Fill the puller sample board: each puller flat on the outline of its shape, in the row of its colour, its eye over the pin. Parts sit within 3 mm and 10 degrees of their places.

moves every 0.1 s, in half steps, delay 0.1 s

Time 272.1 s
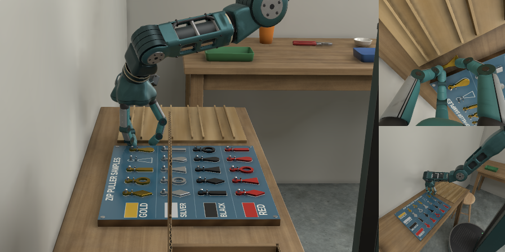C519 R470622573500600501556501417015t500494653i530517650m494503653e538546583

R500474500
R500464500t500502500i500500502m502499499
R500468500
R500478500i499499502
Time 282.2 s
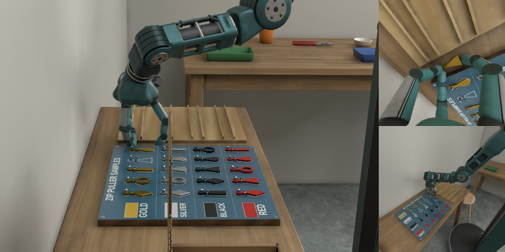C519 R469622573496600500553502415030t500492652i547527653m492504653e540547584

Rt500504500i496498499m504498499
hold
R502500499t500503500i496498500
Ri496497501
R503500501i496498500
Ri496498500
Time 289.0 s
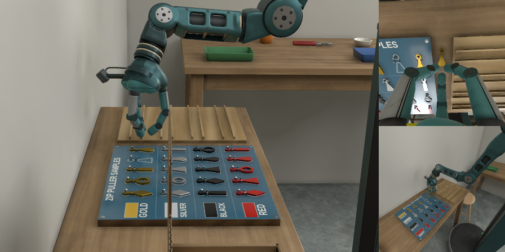C519 R475616574500600500550500586012t500485653i512507652m488507652e549554597

R500522500
R500522500
R500520500
R500516500
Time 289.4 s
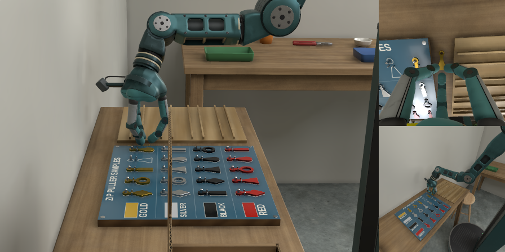C519 R475621574501600500551499586012t500485653i512507652m488507652e549554597

R500510500
hold
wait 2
R500502500t500505500i496498500m504498500
hold
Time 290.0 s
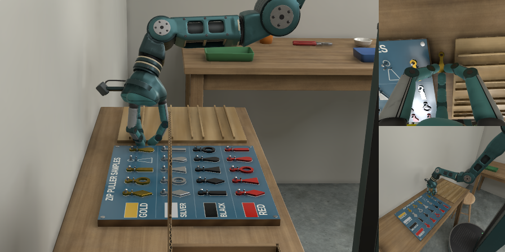C519 R475622574501600500551499586011t500486652i512507652m488507652e548553597

R497502499t500505500i496498500m504498500
Rt500505500i500500499m505497500
Rt500501499i497498498m503499498
Rt500504497i493496496m507496496
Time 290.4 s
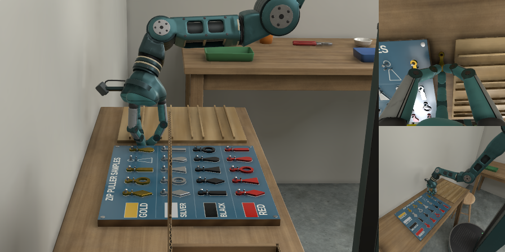C519 R475622574501600500551500586005t500491653i511506653m490506654e548553597

Rt500506496i490494495m509495494
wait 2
R500500500
R500496500
R500490500
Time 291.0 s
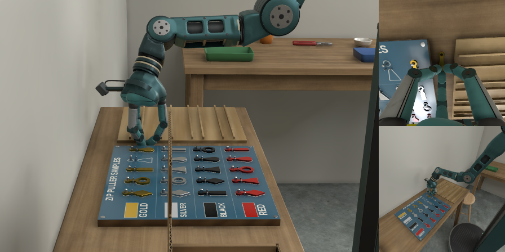C519 R475622574501600500551499586006t500490652i510506653m490506653e548553597

R500482500
R501476502
R501472502
R500476500
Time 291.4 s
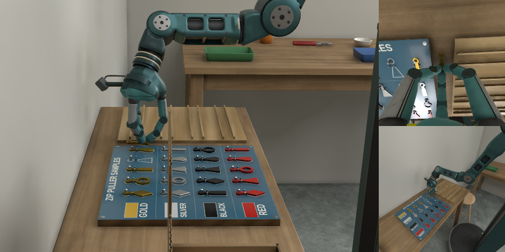C519 R475618574501600500551500586006t500490652i510506653m490506653e549554597

R500480500
hold
hold
R500500500
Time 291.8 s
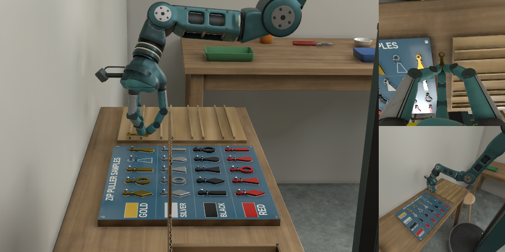C519 R475615574501600500551499586006t500490652i510506653m490506653e549554597

hold
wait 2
R503492481
R506486460499500503500
R509488446499498503500
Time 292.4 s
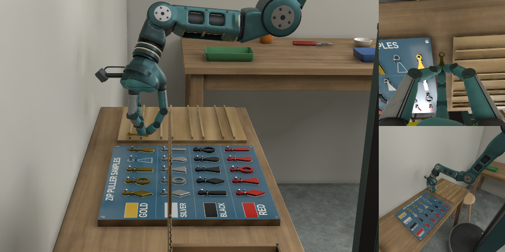C519 R475613572500600500551500586006t500490652i510506653m490506653e550554596

R509492437
R507494431500498500500
R508498433500496500500
R508502440
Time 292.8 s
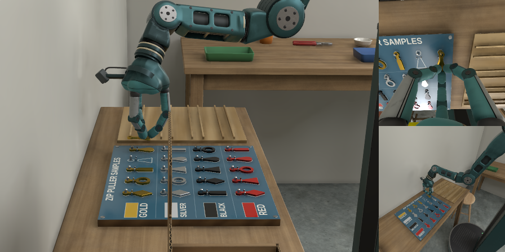C519 R477612558500600500549500587006t500490652i510506653m490506653e549553591

R507506447500498500500
R505508461503498501500
R502508475
hold
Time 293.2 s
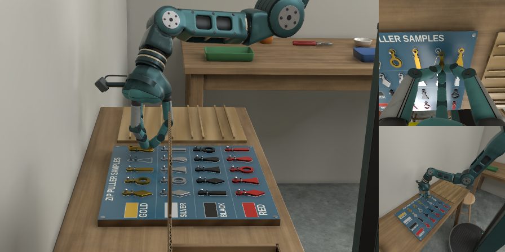C519 R479613548499600502548499588005t500490652i510506653m490506653e548552587

R499500498
R500500500
hold
hold
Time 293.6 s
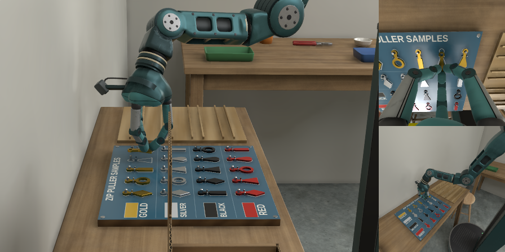C519 R479614547499600501548499588005t500490652i510506653m490506653e548552587

hold
R500508500
R500514500
R498518501
R498518501
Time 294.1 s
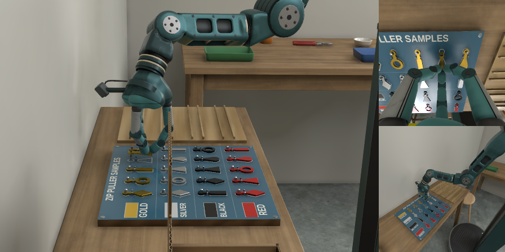C519 R479616547499600501548499588005t500490652i510506653m490506653e548552587

R501516502
R500510500
hold
hold
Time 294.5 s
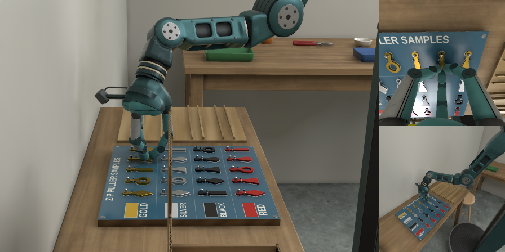C519 R478619547499600501548499588006t500490652i510506653m490506653e547552587

hold
Rt500503498i493496496m506497496
Rt500491500i504502499m495503499
Rt500481500i517510500m483510500
R500500500t500475501i521512501m479512501
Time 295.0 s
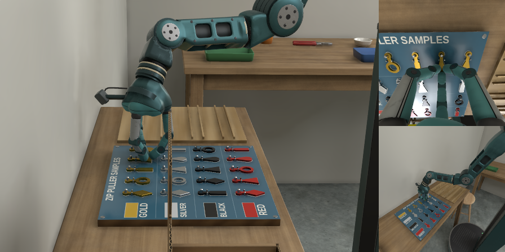C519 R478619547499600501548499588018t500481652i514508652m485508652e547552587

hold
Ri509505500m488507501
Rm489506501
Rm488507501
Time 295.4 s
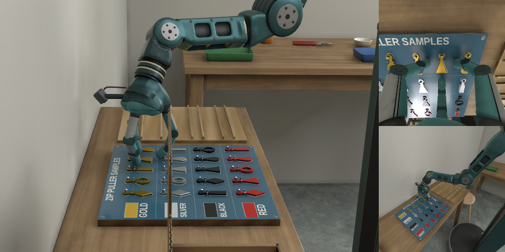C519 R478618547499600501548499588051t500464653i531518653m475515651e547552587

Rm488507502
Rm487507503
R507500501m487508503
R507492501m486508503
R514484511m486508503
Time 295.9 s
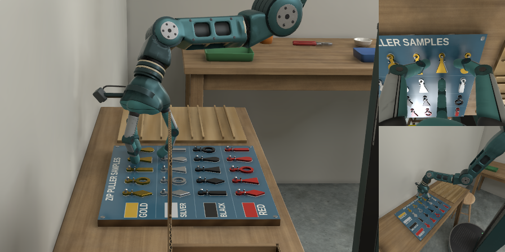C519 R478617547499600501548500588056t500464653i532518653m469518652e547552587

R519474529499498498500
R523468547497498499500m501500500
R532470562497498497500m507496499
R538476577499496498500m508495499
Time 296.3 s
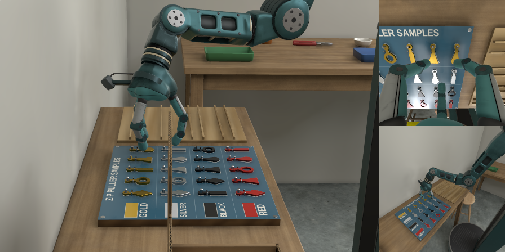C519 R484610558500600499546501589059t500464653i532518653m465520653e554555593

R542482586499496498500
R545486592499496498500
R545486594500496500500
R546488595502496499500
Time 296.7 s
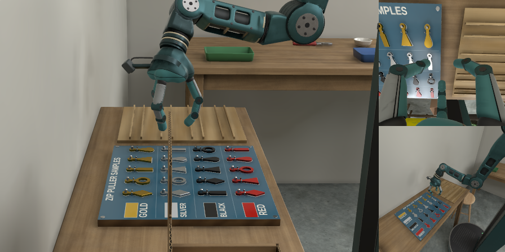C519 R492607575500600498544502590057t500464653i532518653m468519653e565559600

R547490597502496499500
R545490594502496499500
R542490586
R536490578504498498500
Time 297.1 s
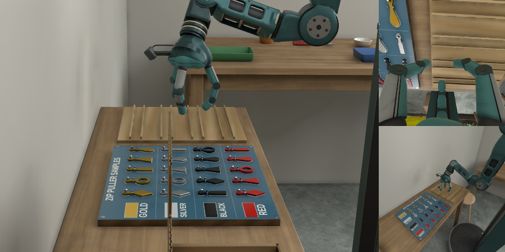C519 R502605596500600499542501591057t500464653i532518653m468519653e574560602

R532490569504496498500
R525492552
R514496533
R507498516
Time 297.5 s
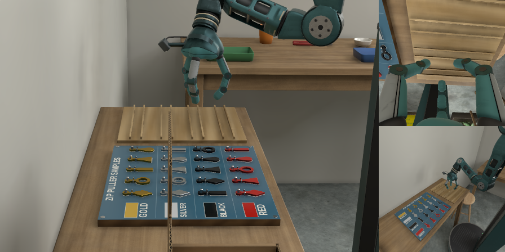C519 R508603607500600500540500592057t500464653i532518653m468519653e576560603

hold
hold
R498500501
hold
hold
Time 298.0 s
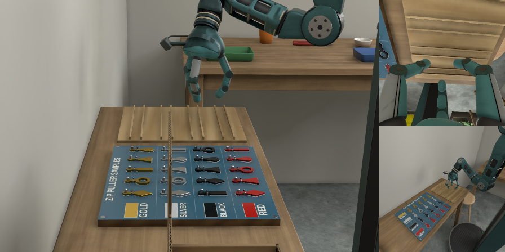C519 R508603608500600500540500592057t500464653i532518653m468519653e576560603

hold
hold
hold
hold
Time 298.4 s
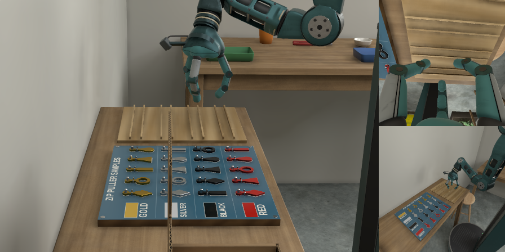C519 R508603608500600500540500592057t500464653i532518653m468519653e576560603

hold
hold
hold
hold
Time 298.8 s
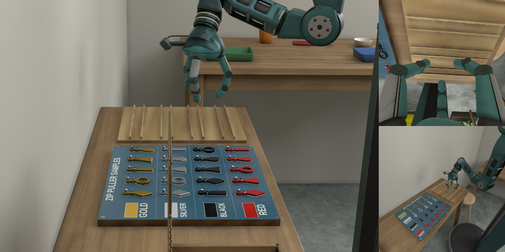C519 R508603608500600500540500592057t500464653i532518653m468519653e576560603

done
